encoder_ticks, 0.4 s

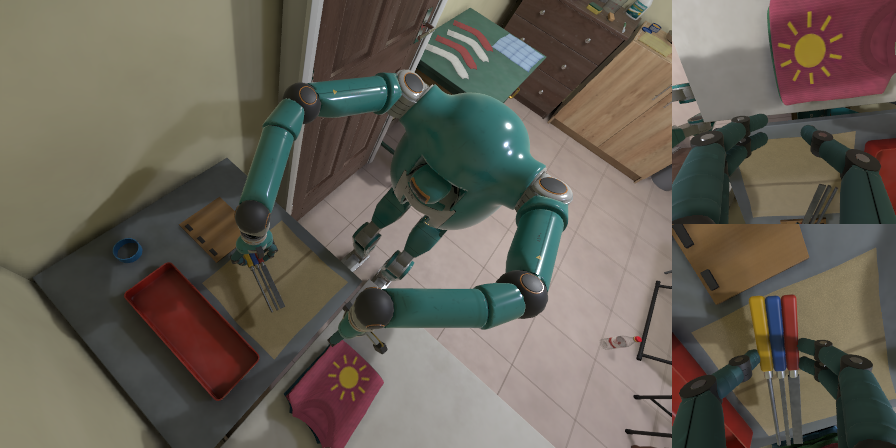R joints 110 50 -100 62 110 -75 -128, 624 -224 78, -1 0 -100, -94 35 1, 39, tips 0 -34 145, 12 21 147, -12 22 147. L joints 112 38 -86 61 -77 85 37, 605 85 130, -2 0 -100, 99 -16 -2, 36, tips 0 27 146, 12 -26 147, -12 -26 147. Torso joints 436. Base. Camera 838 44 924, -47 -19 -86, -66 73 20
3298,2614,911,2750,3300,1198,586,39,0,-34,145,12,21,147,-12,22,147,3324,2476,1067,2744,1168,3018,2472,36,0,27,146,12,-26,147,-12,-26,147,436,0,0,2048

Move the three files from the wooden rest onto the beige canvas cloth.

3287,2538,943,2684,3280,1179,423,24,0,-6,137,12,-1,139,-12,0,138,3324,2476,1067,2744,1168,3018,2472,36,0,27,146,12,-26,147,-12,-26,147,436,0,0,2048
